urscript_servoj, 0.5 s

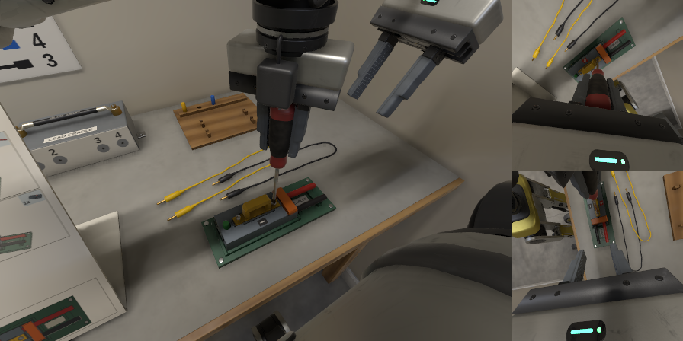R joints 134 96 -98 121 -50 105 133, 269 -319 222, 3 47 -88, 100 -6 0, 44. L joints 109 -20 -79 76 -73 98 -135, 286 -180 188, 0 0 -100, -80 -61 0, 29. Torso joints 342. Base. Head -30 47. Camera 108 -40 374, 59 -34 -73, -50 -86 0
servoj([2.3392, 1.6673, -1.7136, 2.1042, -0.8691, 1.8260, 2.3260]) # right
rq_move(152) # right
servoj([1.9093, -0.3418, -1.3831, 1.3200, -1.2794, 1.7132, -2.3491]) # left
rq_move(188) # left
set_torso([0.342])
set_base([0.000, 0.000, 0.0000])
set_head([-0.5285, 0.8220])

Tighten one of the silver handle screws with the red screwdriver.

servoj([2.3398, 1.6665, -1.7129, 2.1034, -0.8683, 1.8267, 2.3267]) # right
servoj([1.9838, -0.3339, -1.4346, 1.3080, -1.1933, 1.6642, -2.2036]) # left
rq_move(255) # left
set_head([-0.5280, 0.8209])
